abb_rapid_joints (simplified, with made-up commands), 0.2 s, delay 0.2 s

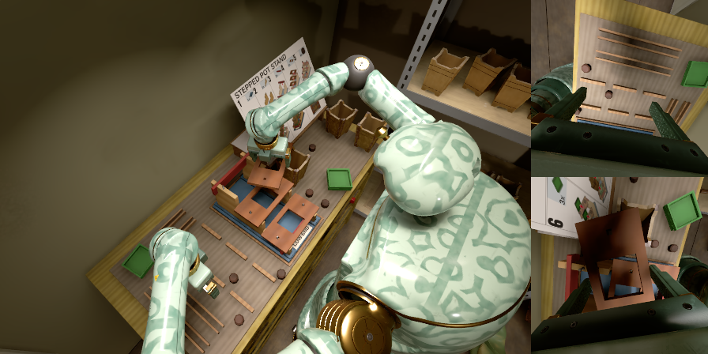R joints 119 15 -106 91 139 -109 -5, 495 -75 1024, 4 -20 -98, -93 -37 4, 99. L joints 119 69 -106 118 132 -108 -8, 425 332 1005, 0 0 -100, 100 0 0, 110. Torso joints 295. Base. Camera 148 371 1739, 37 -44 -82, -79 -61 -3
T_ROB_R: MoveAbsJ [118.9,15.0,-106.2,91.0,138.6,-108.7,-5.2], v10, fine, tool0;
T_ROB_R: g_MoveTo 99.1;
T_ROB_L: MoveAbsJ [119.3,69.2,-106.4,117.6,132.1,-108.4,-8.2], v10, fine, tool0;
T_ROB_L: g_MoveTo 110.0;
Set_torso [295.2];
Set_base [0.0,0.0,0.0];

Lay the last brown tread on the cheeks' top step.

T_ROB_R: MoveAbsJ [116.9,-7.1,-111.3,52.4,149.1,-116.9,2.0], v800, fine, tool0;
T_ROB_R: g_MoveTo 89.1;
T_ROB_L: MoveAbsJ [119.3,69.2,-106.4,117.6,132.1,-108.3,-8.2], v10, fine, tool0;
Set_base [-0.1,-0.1,0.0];
